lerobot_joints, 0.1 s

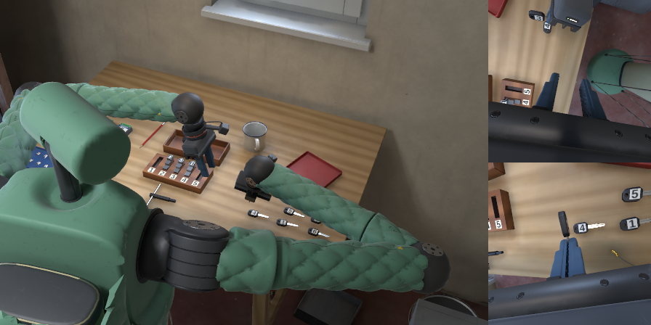R joints 53 66 -69 136 -127 71 73, 596 -238 107, 38 20 -90, -2 -98 -22, 1. L joints 79 25 -80 122 -95 85 -2, 555 -116 234, -4 -25 -97, -99 15 0, 33. Torso joints 798. Camera -615 -522 1378, 72 18 -67, 25 -97 1
{"right_j1.pos": 53.1, "right_j2.pos": 65.8, "right_j3.pos": -69.4, "right_j4.pos": 135.7, "right_j5.pos": -126.9, "right_j6.pos": 71.5, "right_j7.pos": 73.1, "right_grip.pos": 1, "left_j1.pos": 78.8, "left_j2.pos": 24.5, "left_j3.pos": -79.6, "left_j4.pos": 122.2, "left_j5.pos": -95.4, "left_j6.pos": 85.3, "left_j7.pos": -2.1, "left_grip.pos": 30, "t1.pos": 798.0}

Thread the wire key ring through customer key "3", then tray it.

{"right_j1.pos": 52.6, "right_j2.pos": 70.6, "right_j3.pos": -68.2, "right_j4.pos": 133.6, "right_j5.pos": -121.5, "right_j6.pos": 60.8, "right_j7.pos": 60.1, "right_grip.pos": 0, "left_j1.pos": 77.8, "left_j2.pos": 19.7, "left_j3.pos": -81.4, "left_j4.pos": 119.9, "left_j5.pos": -98.4, "left_j6.pos": 84.4, "left_j7.pos": 0.3, "left_grip.pos": 30, "t1.pos": 798.0}
